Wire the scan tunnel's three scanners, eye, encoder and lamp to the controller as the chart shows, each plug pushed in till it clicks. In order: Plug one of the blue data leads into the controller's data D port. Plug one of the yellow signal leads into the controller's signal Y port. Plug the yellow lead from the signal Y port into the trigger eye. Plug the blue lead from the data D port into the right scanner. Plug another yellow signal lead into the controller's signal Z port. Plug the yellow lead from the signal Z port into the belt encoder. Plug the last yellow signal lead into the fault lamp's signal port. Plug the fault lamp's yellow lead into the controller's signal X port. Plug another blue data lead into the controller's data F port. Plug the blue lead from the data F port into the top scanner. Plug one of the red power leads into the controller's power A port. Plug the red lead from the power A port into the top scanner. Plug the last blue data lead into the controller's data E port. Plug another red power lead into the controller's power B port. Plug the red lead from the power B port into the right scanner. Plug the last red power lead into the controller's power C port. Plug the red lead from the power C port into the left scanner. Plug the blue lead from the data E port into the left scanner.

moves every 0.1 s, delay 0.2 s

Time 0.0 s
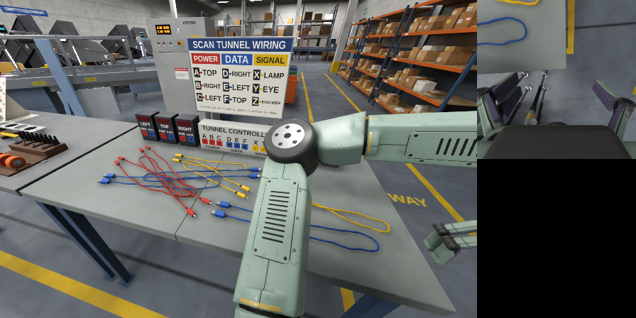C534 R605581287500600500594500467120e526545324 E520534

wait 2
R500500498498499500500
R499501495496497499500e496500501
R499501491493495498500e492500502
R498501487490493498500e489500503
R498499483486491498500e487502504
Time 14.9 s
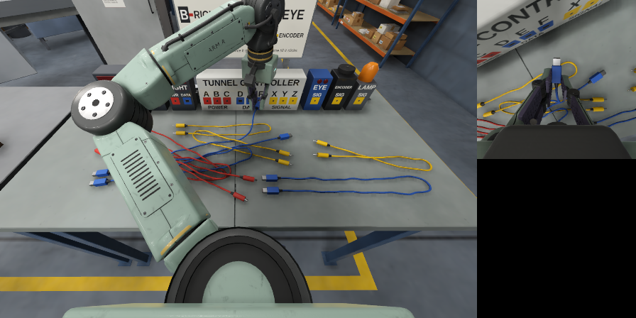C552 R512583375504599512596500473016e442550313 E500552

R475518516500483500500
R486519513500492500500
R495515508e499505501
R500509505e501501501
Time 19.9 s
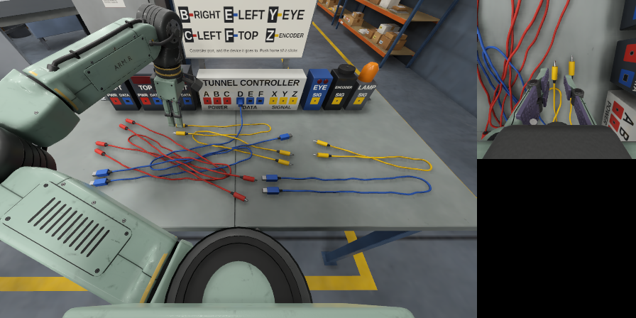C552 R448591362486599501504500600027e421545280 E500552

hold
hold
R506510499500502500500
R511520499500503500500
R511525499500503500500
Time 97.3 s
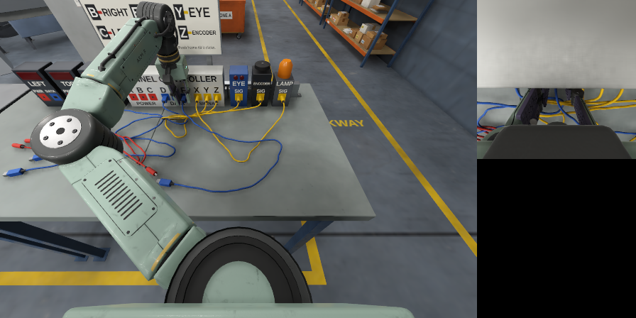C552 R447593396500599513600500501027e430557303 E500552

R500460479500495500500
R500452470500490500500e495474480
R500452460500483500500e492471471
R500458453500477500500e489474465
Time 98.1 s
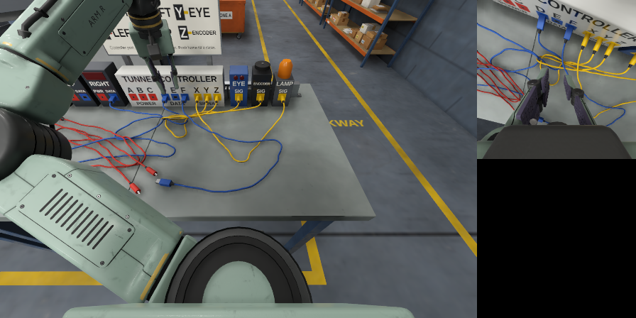C552 R447564367494599513590500543027e423541281 E500552

R500501433499470499500e489494445
R500507435499471499500e489503450
R500516438498471499500
R501525442498471499500
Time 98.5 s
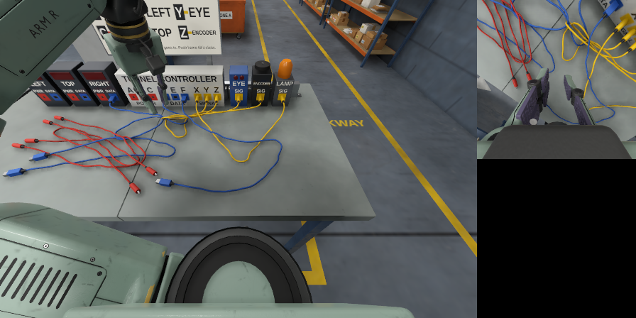C552 R447564340489599510566499575027e418539259 E500552

R501537449499472499500
R500544459499474499500e498512457
R500545470499480499500e499512467
R500538479499487499500
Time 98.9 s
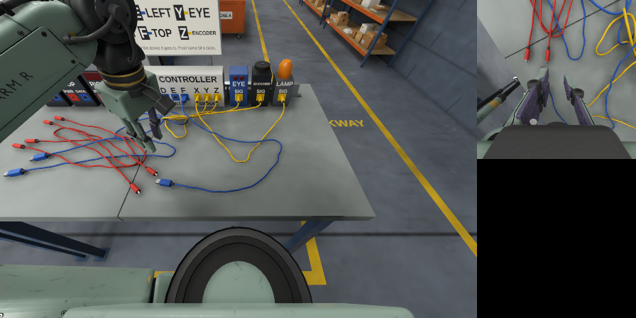C552 R448578319486599505532499595027e416544239 E500552

R500528486
R500519491499498500500
R500508496
hold
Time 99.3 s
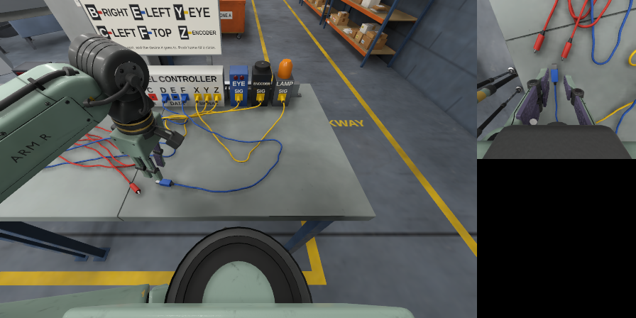C552 R448590313486599503521500598027e416548232 E500552

R500500500
hold
R501502500
R505510499500498500500
R509520499500497500500
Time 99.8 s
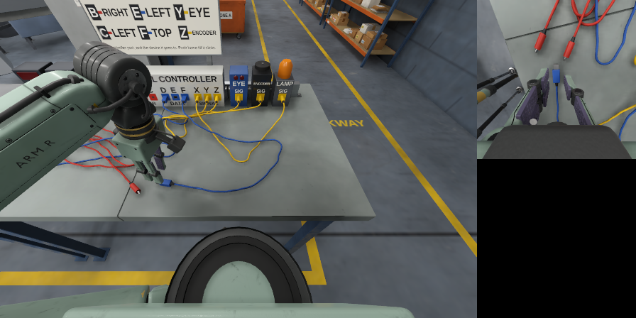C552 R448591312486599503521500598027e415548232 E500552

R509524499
R506523499500499499500
R502515499
R501509500
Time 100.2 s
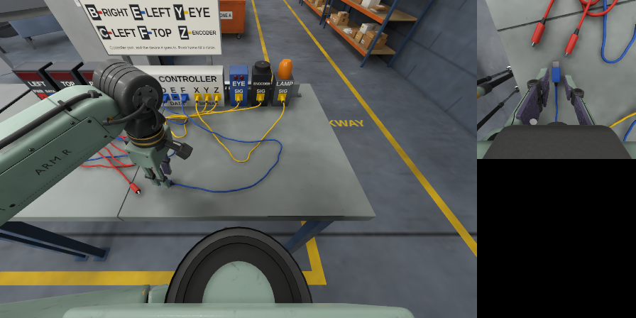C552 R451598312486599502518501598027e414551233 E500552

R500504500
hold
hold
hold
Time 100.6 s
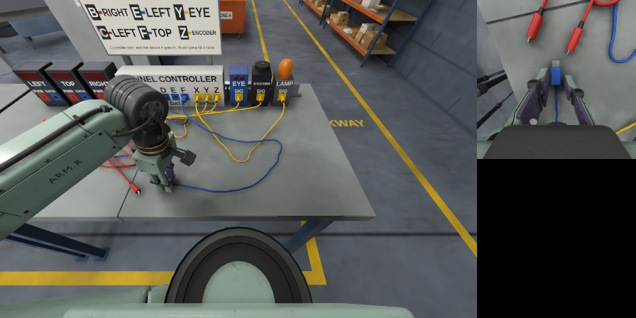C552 R451602312487599502518500598027e414553233 E500552

R500499500500500500473
Re502495499
R500500500
hold
hold
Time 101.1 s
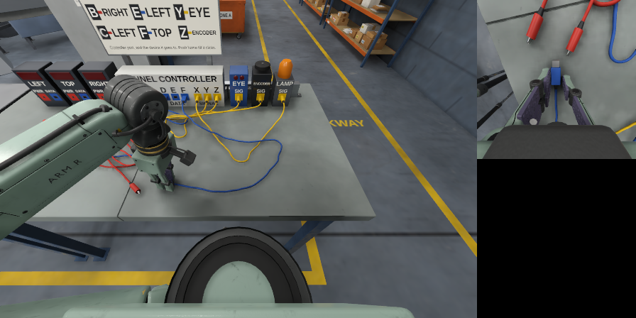C552 R451602312487599502518500598016e414551233 E500552

hold
hold
hold
R500493500
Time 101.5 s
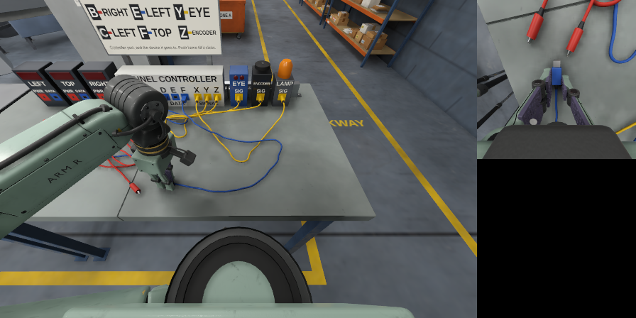C552 R451602312487599502518500598016e414551233 E500552

R500480500
R501465506500504500500
R503455517500510500500
R506458534500520500500
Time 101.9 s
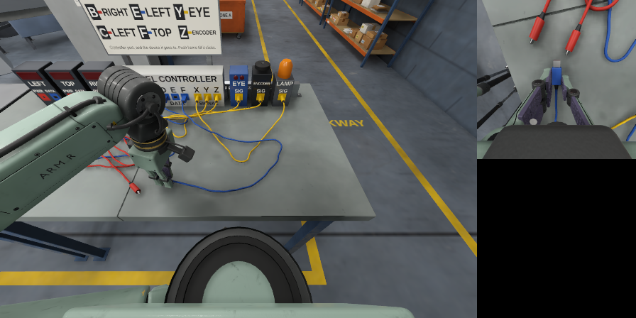C552 R451594312487599503520500598016e415549233 E500552

R509469550500531500500e499492551
R511483560500538501500e500498559
R511491564501542501500e501507560
R511494565501543500500e503513559
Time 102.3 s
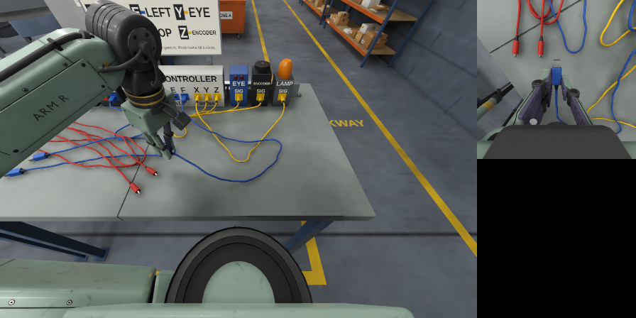C552 R454581330489599507555501583016e415545252 E500552

R511495564501543500500e508510555
R511496560502542500500e513497545
R510497553502541500500e514496537
R507497543502534501500e512501532
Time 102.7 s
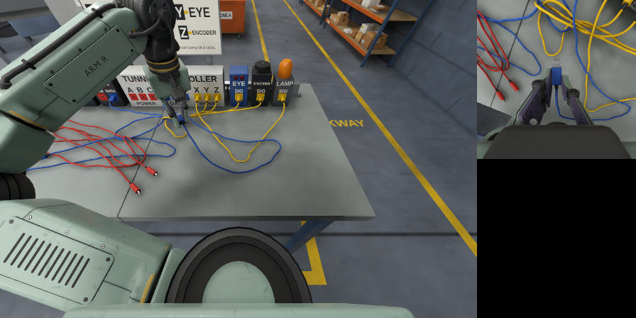C552 R459579356496599511593500537016e418547275 E500552

R505498532501524501500e509505526
R503499520501513500500e506502515
R501499509501506500500e503501507
R500500502
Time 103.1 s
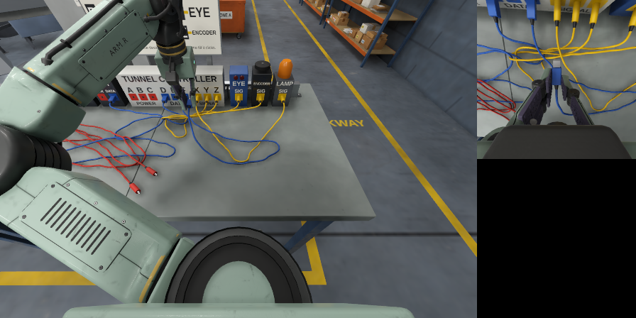C552 R461577369500599513600500502016e423548286 E500552

hold
hold
hold
B500502500
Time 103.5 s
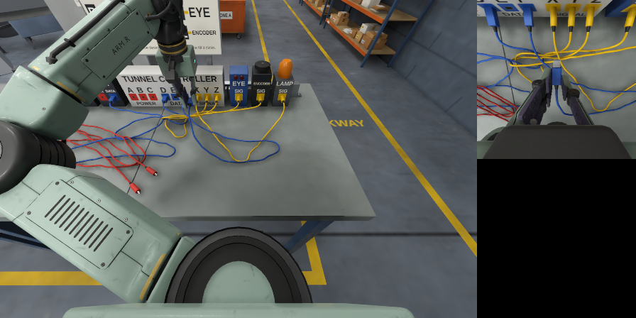C552 R461577370500599514600500500016e423548286 E500552

B500505500
B500508500
B500512500
B499516500
B499520500
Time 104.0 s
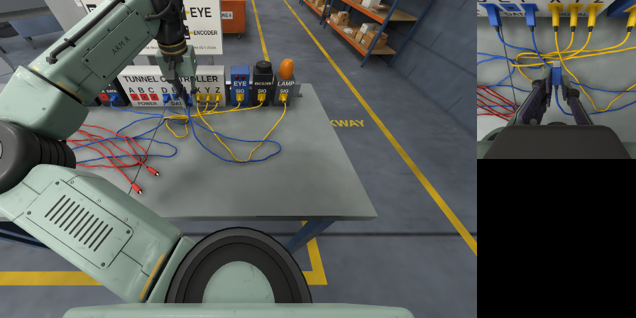C552 R461577370500599514600500500016e422548286 E500552

B499524500
B500527500
B499530500
B499533501
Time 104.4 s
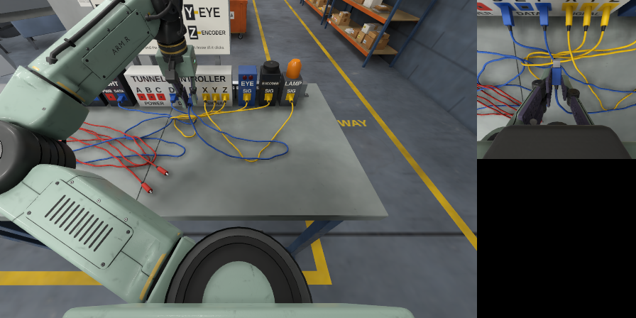C552 R461577370500599514600500500016e421548286 E500552

B499536500
B499538500
B499540500
B499542501
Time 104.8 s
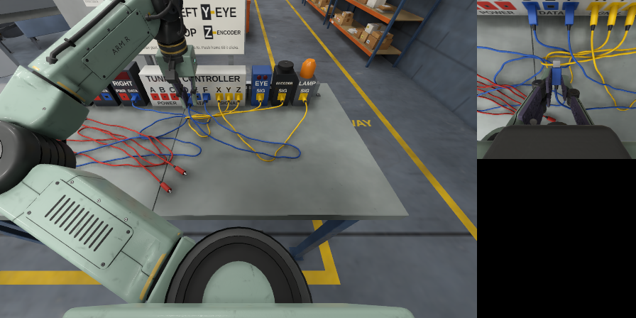C552 R461577370500599514600500500016e421548286 E500552

B499544500
B499545500
B499547500
B499546501
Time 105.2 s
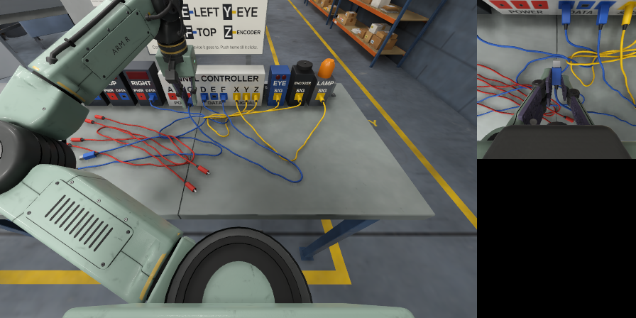C552 R461577370500599514600500500016e420548286 E500552

B499547500
B498547500
B498548500
B499546501
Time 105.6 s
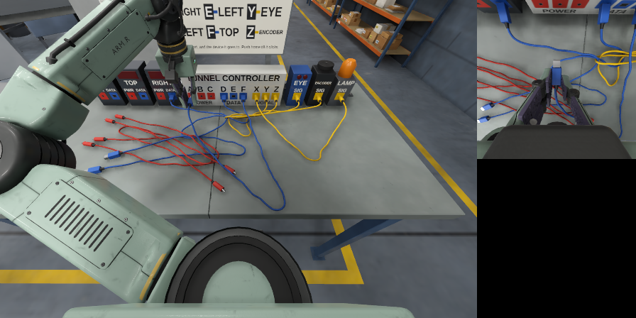C552 R461577370500599514600500500016e420548286 E500552

B499545500
B499543500
B499543500
B499541500
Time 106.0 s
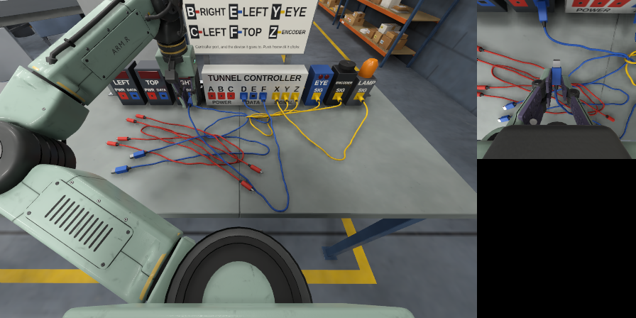C552 R461577370500599514600500500016e420548286 E500552

B499539500
B499536500
B499533500
B499531500
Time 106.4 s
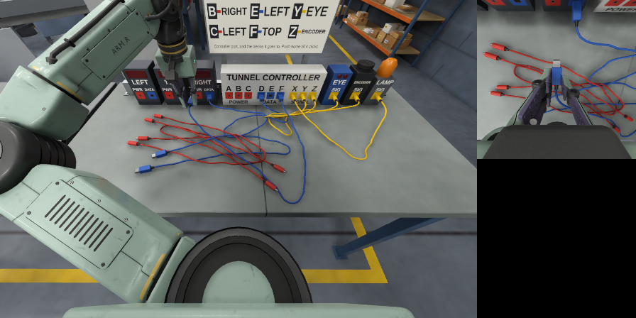C552 R461577370500599514600500500016e421548286 E500552

B499527501
B499524501
B500521500
B500517500
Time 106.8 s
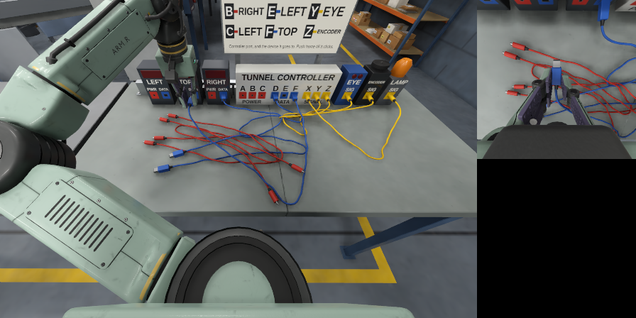C552 R461577370500599514600500500016e421548286 E500552

B500513500
B499509500
B500505500
hold
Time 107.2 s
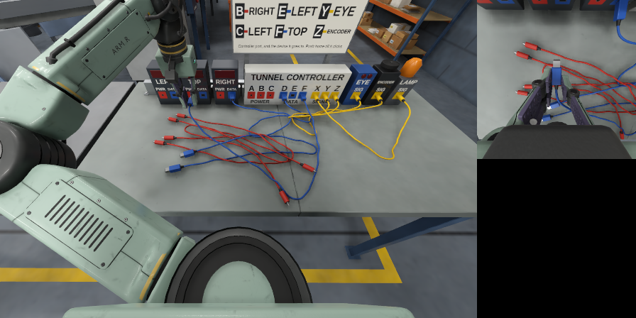C552 R461577370500599514600500500016e422548286 E500552

hold
hold
hold
hold
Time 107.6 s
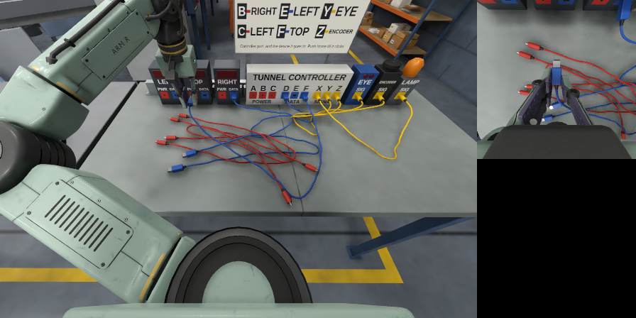C552 R461577370500599514600500500016e423548286 E500552

hold
hold
R503503511
R507508524
R510515536
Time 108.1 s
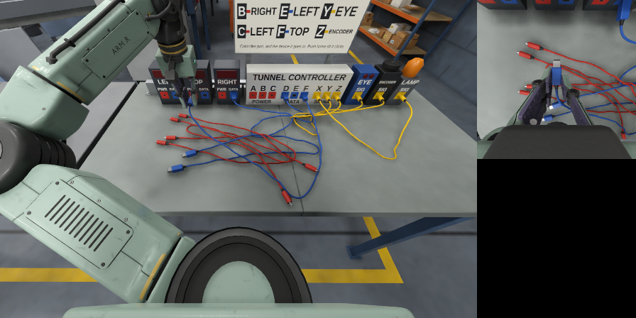C552 R461578372500599514600500500016e423548287 E500552

R510520541e517507531
R508524537e514509525
R505526529e509511517
R502522519
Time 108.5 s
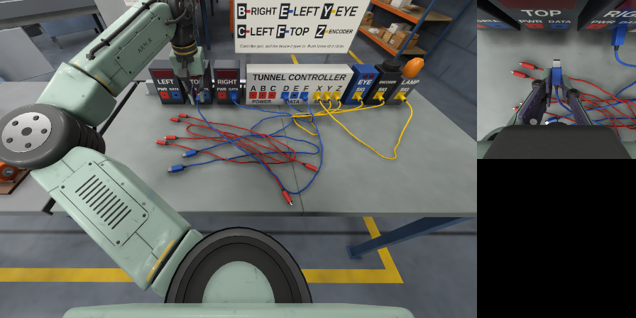C552 R465585386500599513600500500016e430551300 E500552

R501516511
R500508506
R500503504501501500500
hold
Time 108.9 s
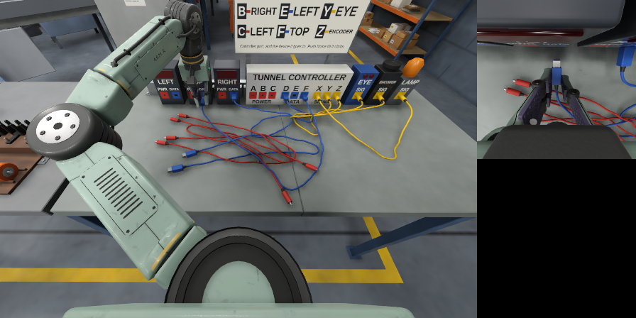C552 R466592392500599514600500500016e431555303 E500552

R500500501
hold
hold
R500500505
R499500509
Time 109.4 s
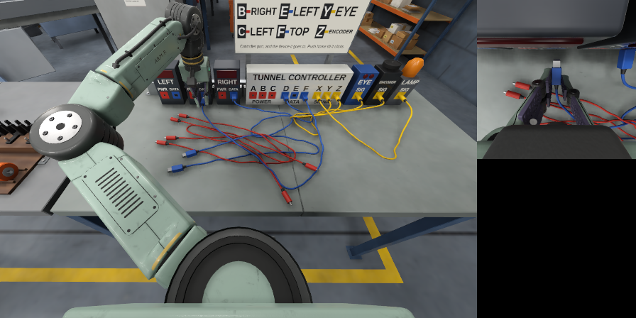C552 R466593393500599514600500499016e431555304 E500552

R500500511
R500500510
R500500511
R499500513501499500500
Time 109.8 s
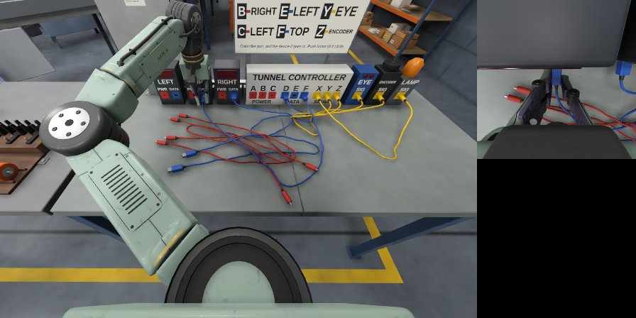C552 R466592397500599514600500499016e434555307 E500552

R500501514504500500500
R500500514506500500500
R500500512506500500500
hold
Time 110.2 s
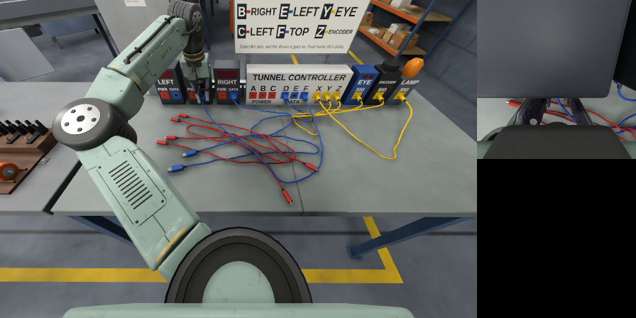C552 R466593401500599516600500500016e436556309 E500552

R500500506503500500500e499496498
R500500503501500500500
R500500501500500500500
R500500500500500500500
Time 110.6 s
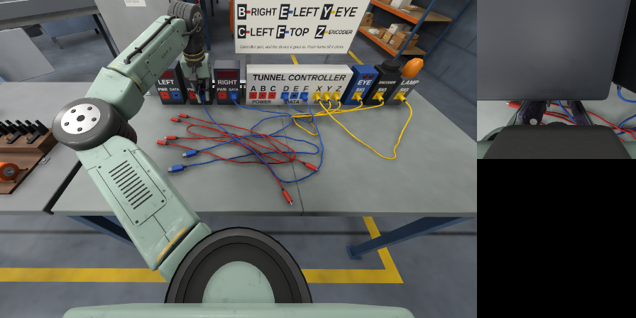C552 R466593400500599515600500500016e436555309 E500552

R500500499500500500500
hold
hold
R500500500499500500511
hold
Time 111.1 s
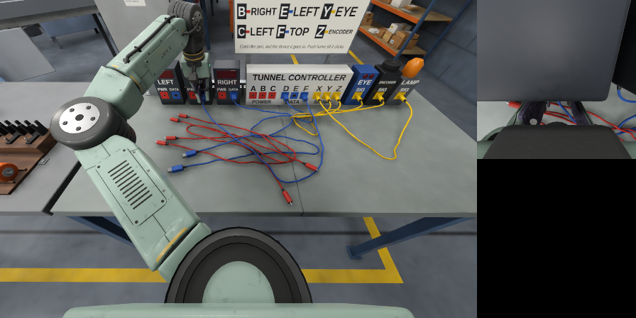C552 R466593400500599515600500500016e436555309 E500552

hold
hold
R500495497
R500487494
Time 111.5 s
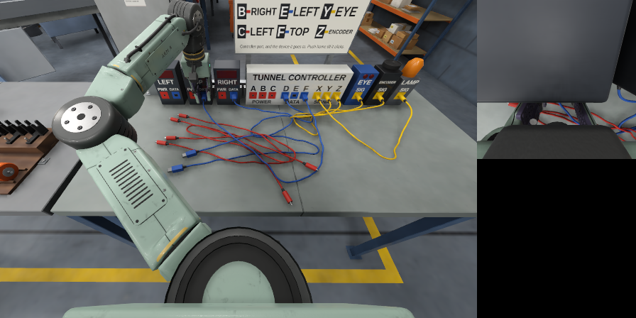C552 R466593400500599514600500500027e436555309 E500552

R499480491500498500500
R496479490500494500500
R492483490500486500500
R488487489500476500500e497487491
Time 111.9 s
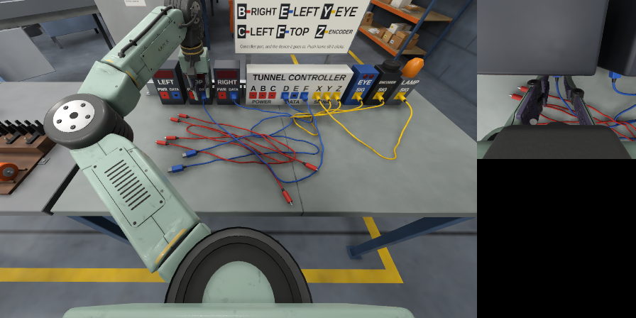C552 R465586397500599514600500504027e435552307 E500552

R484491489500468500500e497486490
R483494490500463500500e498488492
R481498491500460500500e498491493
R481502492499459500500e499493495
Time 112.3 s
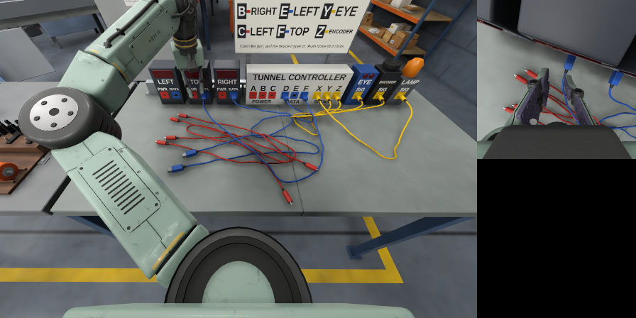C552 R459581393494599513590500544027e434547303 E500552

R480505492499460500500e499496496
R482508492500462500500e498498497
R483512492500468500500e496502496
R485515494500478500500e495503496
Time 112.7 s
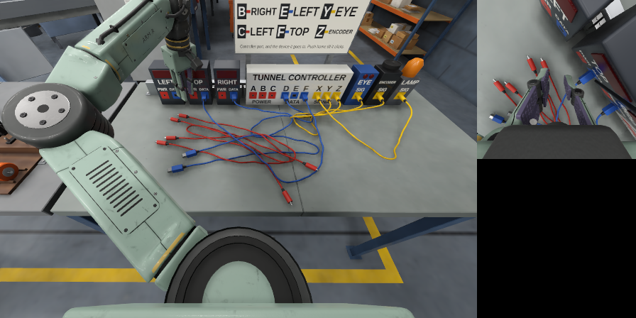C552 R451583389488599507552500585027e433545301 E500552

R487516495500487500500
R490515495
R493511496
R496505498500500500500
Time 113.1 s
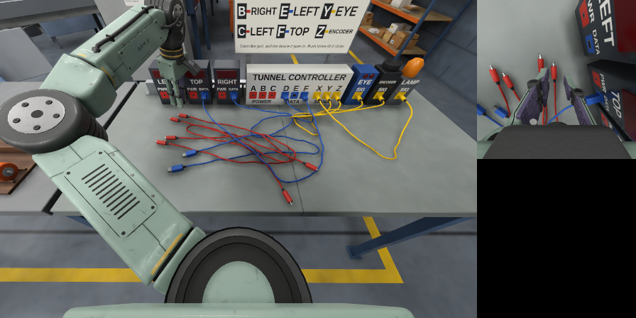C552 R446589387487599505532500595027e431547299 E500552

hold
hold
R508505498500499500500
R516511496500498500500
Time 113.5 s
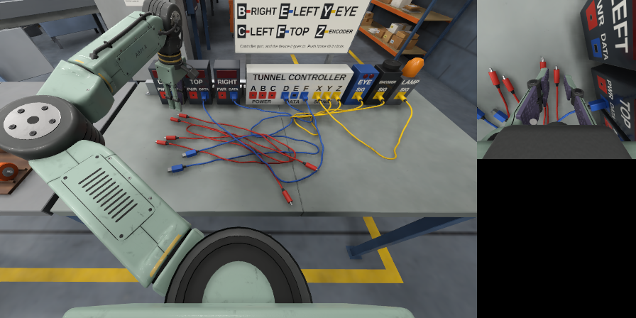C552 R445591386487599505532500595027e430548298 E500552

R519517495
R515519496500499500500
R508518497
R502513499e499503501
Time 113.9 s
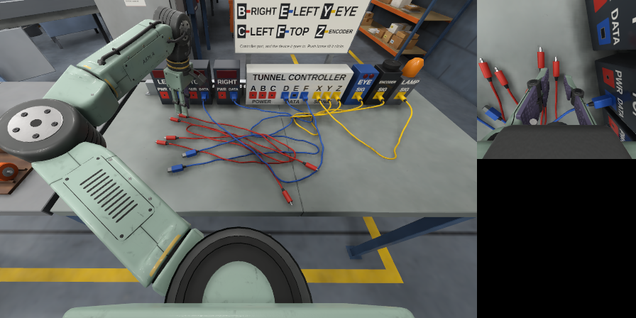C552 R451597385486599505530500595027e429550298 E500552

R494507502e499502500
R489501504
R490500503
R495501501
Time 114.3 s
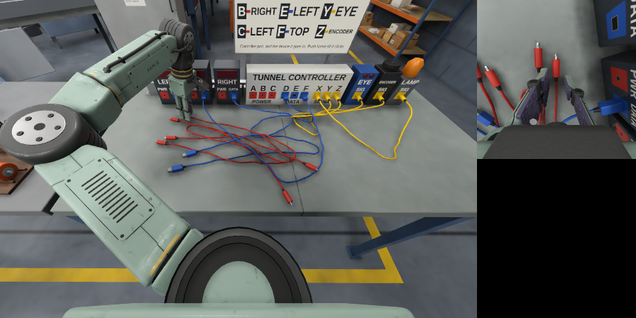C552 R450600385486599504530500595027e428552298 E500552

R498503500500499500500
R499505500
R500504500
hold
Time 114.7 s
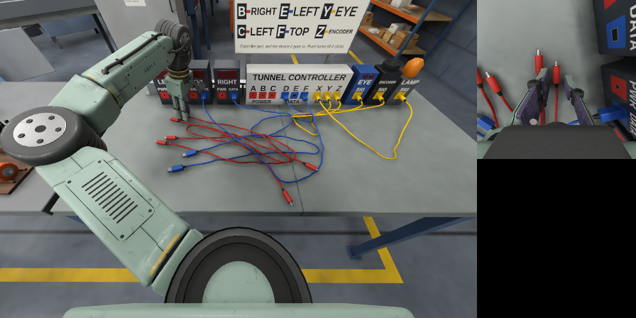C552 R448601385487599504529500596027e428552298 E500552

hold
hold
hold
hold
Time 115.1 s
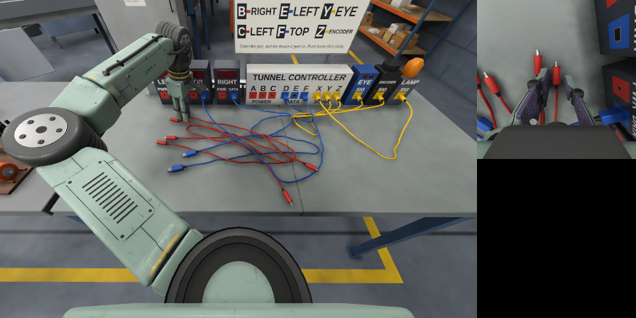C552 R449602385487599504529500596027e428553298 E500552

R500500500500500500473
hold
hold
hold
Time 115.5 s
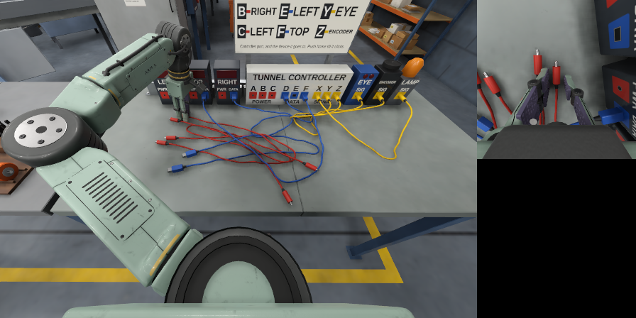C552 R449602385487599504529500596020e428553298 E500552

hold
hold
hold
hold
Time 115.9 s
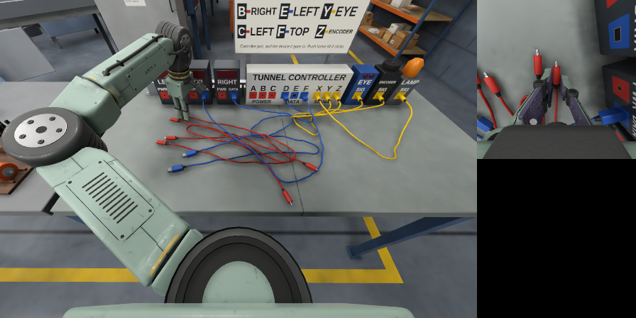C552 R449602385487599504529500596013e428553298 E500552

R500499500
R500488500
R500473500500501500500e505486500
R501456500500505500500e509478501
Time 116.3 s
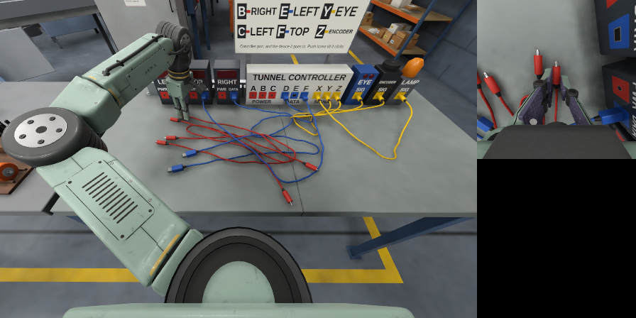C552 R449600385487599504529500596012e428552298 E500552

R505445500500511500500e512474502
R521449501500519500500e514478505
R540460502500527500500e515483509
R555477502499531500500e516491514
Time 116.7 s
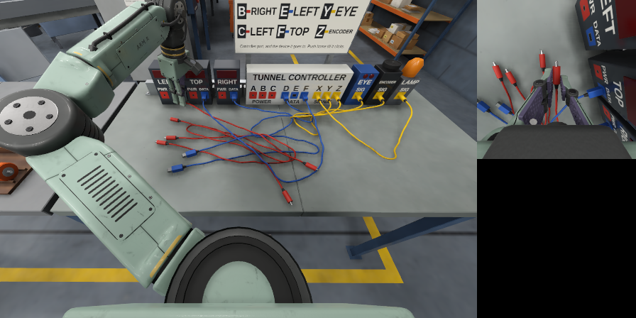C552 R452581386488599506543499590012e432543299 E500552

R563490502499532500500e516497517
R566499502500533500500e516502519
R566503502500533499500e517504521
R565506502500533499500e518506522
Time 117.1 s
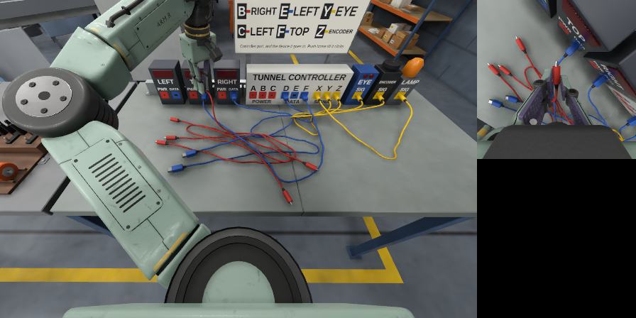C552 R476574386491599511578501563012e439541305 E500552

R564510503500532499500e520508523
R561518504500531499500e521512524
R555524505500528500500e520515523
R539528508500520500500e515517519
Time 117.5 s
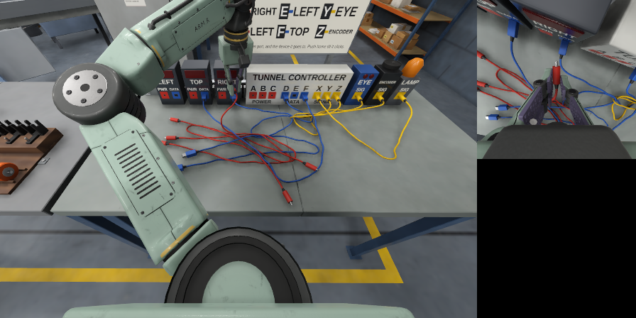C552 R502579388497599513598500521012e447544314 E500552

R523529510500512499500e510516514
R510525510500506499500
R502517508
R500508506
